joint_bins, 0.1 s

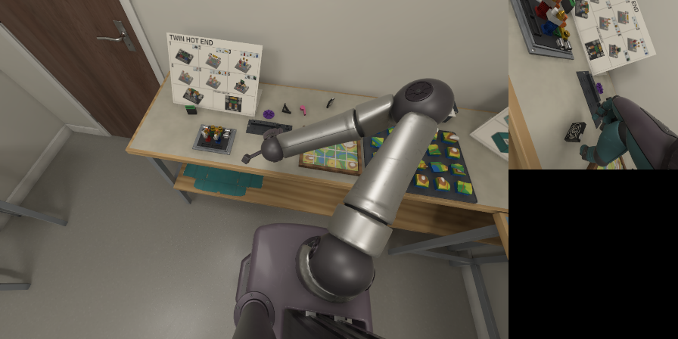R joints 22 67 59 121 46 -65 -93, 494 144 70, 18 -33 -93, 91 40 3, 33, tips 15 14 124, 15 80 125, 7 43 74, -10 40 66, -21 39 60. Torso joints 776. Base. Camera 6 163 792, 46 7 -88, 14 -99 0

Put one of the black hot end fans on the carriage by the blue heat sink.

127 131 125 127 125 128 130 87 128 128 128 128 128 128 128 128 128 128 128 128 128 128 128 128 128 128 128
